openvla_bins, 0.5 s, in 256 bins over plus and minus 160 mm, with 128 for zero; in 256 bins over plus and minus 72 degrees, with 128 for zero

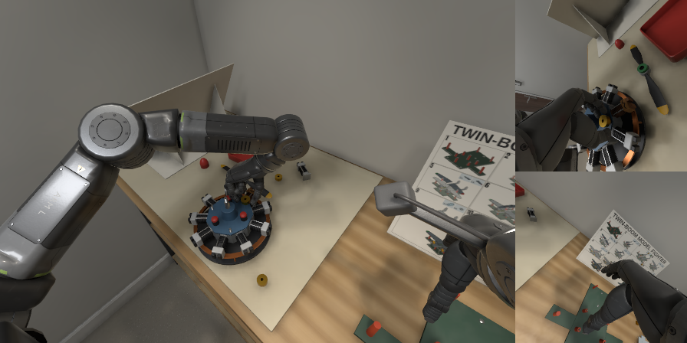R 246 135 304, 7 73 68, 67 -54 51, 96, tips 15 -12 123, 21 106 124, 4 106 125, -13 107 122, -28 104 102. L -31 70 603, -3 86 50, 90 23 -36, 28, tips 15 -25 124, 24 -69 125, 7 -68 125, -10 -41 58, -22 -40 52. Base. Camera 1398, -8 -73 -68

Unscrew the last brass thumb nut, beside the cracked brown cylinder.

128 128 128 128 128 128 255 128 128 128 128 128 128 128 128 128 128 128 128 128 128 128 128 128 128 128 128 128 74 128 128 128 128 128 128 128 128 128 128 129 132 128 128 130 128 128 128
